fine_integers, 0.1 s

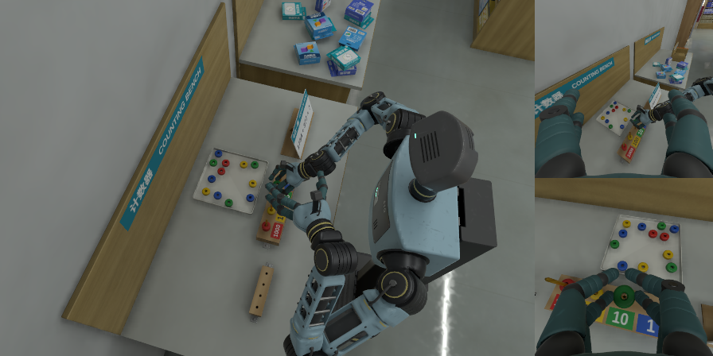R 431 -159 152, 69 10 -72, 14 -99 0, 7, tips 19 -14 129, 19 9 128, -19 22 131, -19 -21 131. L 359 58 574, 47 -82 -33, -88 -48 -7, 112, tips 19 66 131, 19 -66 131, -19 -66 131, -19 66 131. Base. Camera 372 475 1399, 6 -46 -89, -98 -19 3
43112,-15913,15214,-28570,-2016,-11513,687,1858,-1374,12885,1857,933,12766,-1857,2159,13074,-1857,-2125,13065,35915,5758,57423,18631,-11659,13724,11170,1856,6611,13103,1857,-6615,13101,-1857,-6615,13101,-1857,6615,13100,0,0,0

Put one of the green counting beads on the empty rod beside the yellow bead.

43086,-15921,15072,-28578,-2014,-11495,675,1858,-1369,12887,1857,919,12768,-1857,1051,12778,-1857,-1050,12750,35896,5753,57430,18620,-11652,13738,11170,1856,6612,13103,1857,-6616,13100,-1857,-6616,13100,-1857,6616,13100,1,-1,4
